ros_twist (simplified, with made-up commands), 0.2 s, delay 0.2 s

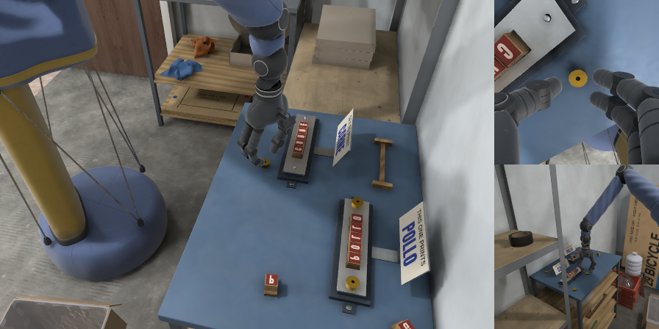R 438 -684 49, 0 1 -100, -99 -14 0, 35, tips 0 -29 177, 15 28 178, -15 28 178. Base. Camera 34 -1345 761, 33 63 -70, 88 -47 -1

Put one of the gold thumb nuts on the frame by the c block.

twist: {linear: {x: 0.003, y: 0.003, z: -0.045}, angular: {x: 0.00, y: 0.00, z: 0.00}}
gripper: {position: 0.023}
thumb: {thumb_x: 0.000, thumb_y: -0.001, thumb_z: 0.000}
index: {index_x: 0.000, index_y: 0.001, index_z: -0.002}
middle: {middle_x: 0.000, middle_y: 0.002, middle_z: -0.002}
cmd_vel: {linear: {x: 0.000, y: 0.000}, angular: {z: 0.00}}
